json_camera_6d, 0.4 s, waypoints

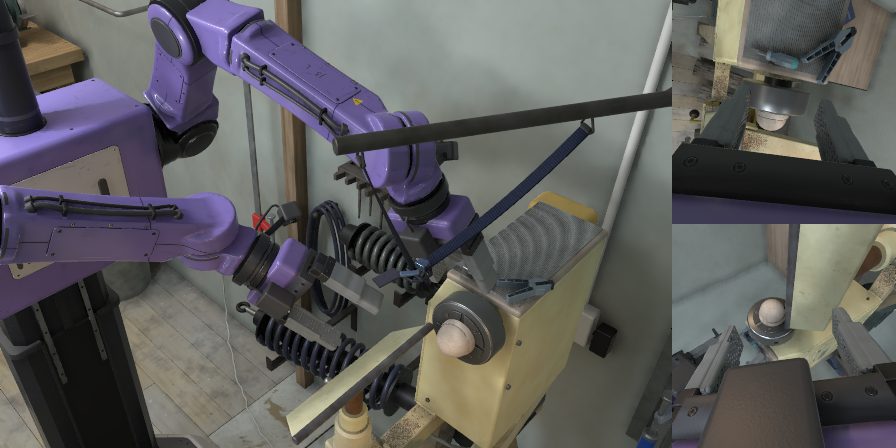R 17 119 793, 83 53 17, -49 55 68, 94. L 158 64 803, 45 70 56, 70 12 -71, 66. Camera 1739, 0 -81 -59
{"right": {"position": [0.017, 0.119, 0.793], "rotation": [-0.270, 0.647, -0.713, -0.488, 0.546, 0.680], "gripper": 0.094}, "left": {"position": [0.158, 0.064, 0.803], "rotation": [0.558, -0.709, 0.432, 0.697, 0.117, -0.708], "gripper": 0.066}}

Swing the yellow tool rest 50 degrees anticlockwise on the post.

{"right": {"position": [0.023, 0.142, 0.811], "rotation": [-0.653, 0.460, -0.602, -0.596, 0.180, 0.783], "gripper": 0.094}, "left": {"position": [0.160, 0.070, 0.801], "rotation": [0.579, -0.706, 0.409, 0.674, 0.131, -0.727], "gripper": 0.066}}
